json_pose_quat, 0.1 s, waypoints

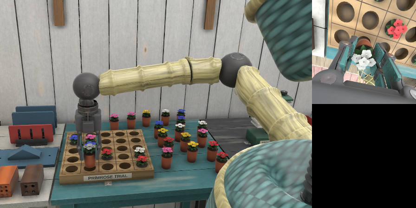R 742 26 948, 0 0 -100, -44 -90 0, 38. Base. Camera -78 382 1475, 74 -56 -37, -59 -81 5
{"arm": {"position": [0.742, 0.026, 0.948], "rotation": [0.000, -0.974, 0.225, 0.000], "gripper": 0.038}, "base": [0.000, 0.000, 0.000]}

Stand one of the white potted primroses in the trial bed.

{"arm": {"position": [0.742, 0.026, 0.919], "rotation": [0.001, -0.974, 0.225, 0.000], "gripper": 0.036}}
